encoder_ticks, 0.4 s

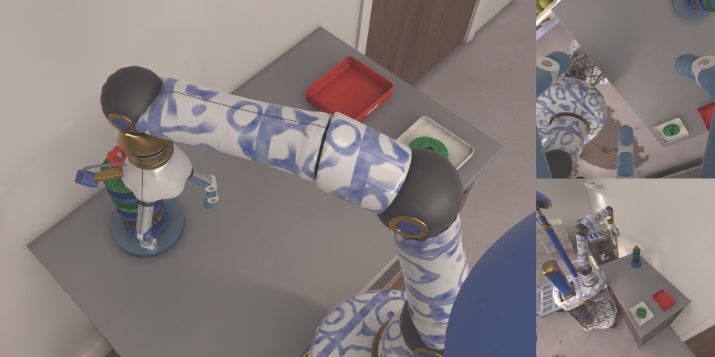R joints -23 9 5 79 -1 90 90, 437 185 471, 3 0 -100, 46 -89 1, 102, tips 0 -62 147, 50 29 147, -50 29 147. Torso joints 592. Base. Camera 1 375 1232, 41 -36 -84, -70 -71 -3
1791,2154,2100,2952,2032,3067,3068,102,0,-62,147,50,29,147,-50,29,147,592,0,0,2048

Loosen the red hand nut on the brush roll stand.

1809,2269,2038,2898,2041,2980,3331,89,0,-58,147,44,26,147,-44,25,147,592,0,0,2048
